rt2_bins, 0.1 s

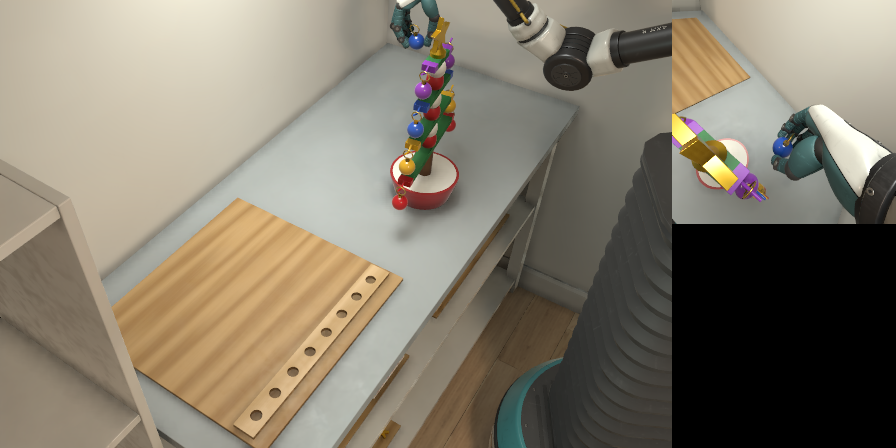R 569 -368 340, -13 16 -98, 98 -13 -15, 28, tips 15 26 124, 22 68 125, 4 69 125, -13 64 122, -28 66 109. Base. Camera 583 929 1074, 9 -71 -70, -99 -12 0

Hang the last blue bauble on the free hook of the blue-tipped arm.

0 128 128 128 128 128 128 220 128 128 128 128 128 128 128 128 128 128 128 128 128 128 128 124 123 125
